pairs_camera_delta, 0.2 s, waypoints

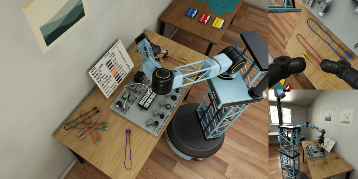R 219 -243 1774, 58 38 72, -81 28 51, 23, tips 0 -24 158, 30 125 157, 0 22 160, -30 123 159. Base. Camera 1657, 0 -53 -85

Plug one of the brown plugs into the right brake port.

position x=+0 y=-1 z=+1 grip=+1 thumb thumb_x=+0 thumb_y=+0 thumb_z=+0 index index_x=+0 index_y=+0 index_z=+0 middle middle_x=+0 middle_y=+0 middle_z=+0 ring ring_x=+0 ring_y=+3 ring_z=-2 | base forward=-14 left=+1 turn_left=-6.6
